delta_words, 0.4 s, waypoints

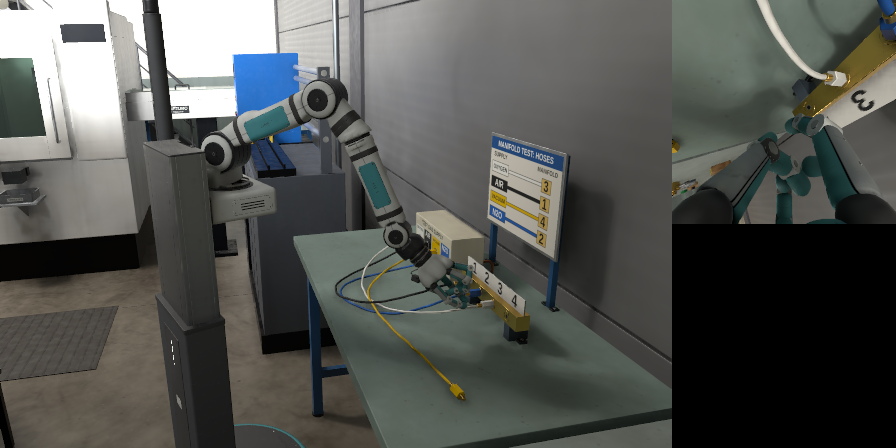R 328 655 1365, 69 69 -23, 66 -73 -21, 38, tips 0 28 100, 15 -5 146, 16 21 108, -16 22 108, -16 -5 146. Base. Camera 776, -1 30 95, 100 2 0

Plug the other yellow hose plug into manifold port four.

R left 32 down 11 near 99 cw 25 tipright 1t500500500i500500500m499500500r499500500l500500499 B500500500
